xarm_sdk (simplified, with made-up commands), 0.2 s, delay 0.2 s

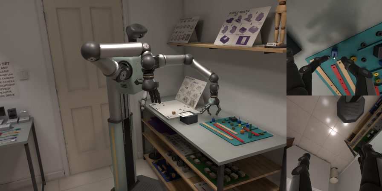R 379 -348 405, 0 -1 -100, 0 100 -1, 126, tips 0 -75 145, 23 74 147, 0 74 147, -23 74 147. L 512 495 80, 0 0 -100, 93 36 0, 34, tips 0 27 145, 23 -103 129, 0 -25 147, -23 -103 129. Base. Camera 1006 -1402 800, -51 81 -27, 85 52 -5
right.set_servo_cartesian([378.6, -347.5, 404.6, -179.7, 0.0, -180.0])
right.set_gripper_position(850)
right.move_thumb(0.0, -75.3, 145.1)
right.move_index(23.0, 73.6, 146.7)
right.move_middle(0.0, 73.6, 146.7)
right.move_ring(-23.0, 73.6, 146.7)
left.set_servo_cartesian([512.3, 495.1, 80.1, -179.8, -0.2, 111.1])
left.set_gripper_position(230)
left.move_thumb(0.0, 27.2, 144.9)
left.move_index(23.0, -102.6, 129.0)
left.move_middle(0.0, -24.6, 146.6)
left.move_ring(-23.0, -102.6, 129.0)
base.move(0.0, 0.0, 0.0)

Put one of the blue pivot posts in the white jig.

right.set_servo_cartesian([378.2, -347.1, 404.8, -179.7, 0.0, -180.0])
left.set_servo_cartesian([514.4, 490.6, 49.5, -180.0, -0.2, 114.4])
left.set_gripper_position(233)
left.move_thumb(0.0, 26.8, 144.8)
left.move_index(23.0, -102.5, 129.1)
left.move_middle(0.0, -25.2, 145.9)
left.move_ring(-23.0, -102.6, 129.1)
base.move(0.1, 0.0, 0.0)
